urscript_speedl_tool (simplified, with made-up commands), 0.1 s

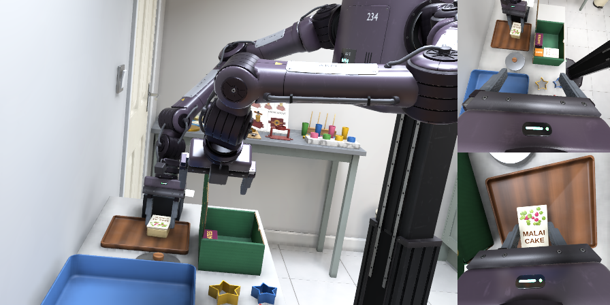R -125 515 1232, -1 95 -32, -100 1 5, 56. L 5 289 914, -5 74 67, 100 1 7, 110. Base. Camera 547, 3 23 97, 99 -12 0

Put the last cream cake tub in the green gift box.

right: speedl(in_tool([0.033, 0.002, -0.162, -0.04, 0.00, 0.13]), a=5)
right: rq_move(135)
left: speedl(in_tool([0.000, 0.000, 0.000, 0.00, 0.00, 0.00]), a=5)
left: rq_move(0)
set_base([0.000, 0.000, 0.00])
